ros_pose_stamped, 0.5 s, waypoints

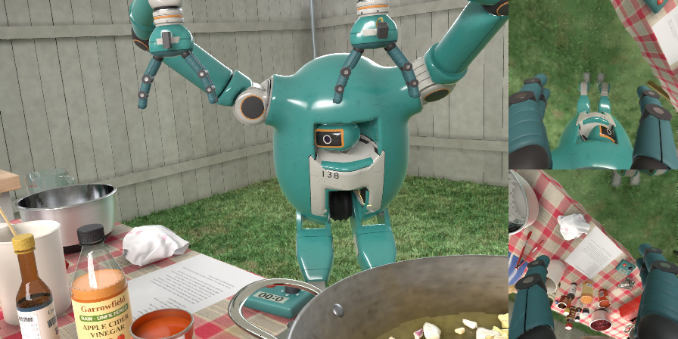R 415 -371 341, 0 0 -100, 0 100 0, 126, tips 0 -75 146, 12 74 147, -12 74 147. L 438 29 322, 0 0 -100, 0 -100 0, 126, tips 0 75 145, 12 -74 147, -12 -74 147. Camera 1466 -149 401, -98 -7 -20, -6 99 -9
right_pose: {position: {x: 0.4152, y: -0.3709, z: 0.3413}, orientation: {x: 0.000, y: 1.000, z: 0.000, w: 0.000}}
right_gripper: {position: 0.1261}
right_thumb: {thumb_x: 0.0000, thumb_y: -0.0749, thumb_z: 0.1456}
right_index: {index_x: 0.0115, index_y: 0.0736, index_z: 0.1467}
right_middle: {middle_x: -0.0115, middle_y: 0.0736, middle_z: 0.1468}
left_pose: {position: {x: 0.4382, y: 0.0294, z: 0.3218}, orientation: {x: 1.000, y: 0.000, z: 0.000, w: 0.000}}
left_gripper: {position: 0.1261}
left_thumb: {thumb_x: 0.0000, thumb_y: 0.0751, thumb_z: 0.1454}
left_index: {index_x: 0.0115, index_y: -0.0740, index_z: 0.1466}
left_middle: {middle_x: -0.0115, middle_y: -0.0740, middle_z: 0.1466}

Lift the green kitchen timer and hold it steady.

right_pose: {position: {x: 0.4541, y: -0.4534, z: 0.2845}, orientation: {x: -0.043, y: 0.993, z: 0.070, w: 0.085}}
